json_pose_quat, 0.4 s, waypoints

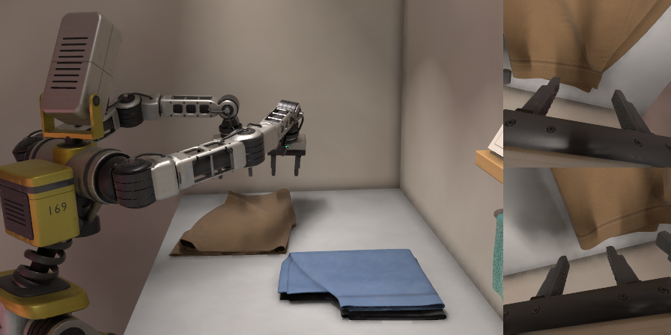R 662 -126 877, 24 29 -92, -68 73 5, 58. L 559 -17 877, 13 5 -99, -66 75 -5, 80. Base. Camera -721 -1302 1350, 70 67 -24, 68 -73 -4
{"right": {"position": [0.662, -0.126, 0.877], "rotation": [0.170, -0.356, 0.914, 0.093], "gripper": 0.058}, "left": {"position": [0.559, -0.017, 0.877], "rotation": [0.070, -0.355, 0.932, 0.001], "gripper": 0.080}, "base": [0.000, 0.000, 0.000]}

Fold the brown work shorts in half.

{"right": {"position": [0.681, -0.107, 0.836], "rotation": [0.191, -0.355, 0.910, 0.100]}, "left": {"position": [0.577, -0.006, 0.834], "rotation": [0.074, -0.355, 0.932, 0.001]}}
